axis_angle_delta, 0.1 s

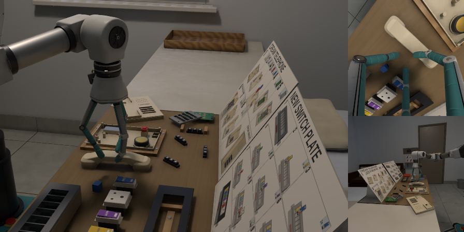R 544 -257 837, 0 2 -100, 96 28 0, 38, tips 0 -25 199, 22 13 199, -22 12 199. Camera 809 -1050 1295, -13 91 -40, 99 15 2

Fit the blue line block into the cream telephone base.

position: -0.9 -6.2 -0.7; rotation: -0.03 0.01 -1.00 21.6; gripper: 3.8; thumb: 0.0 0.0 0.0; index: 0.0 0.0 0.0; middle: 0.0 0.0 0.0
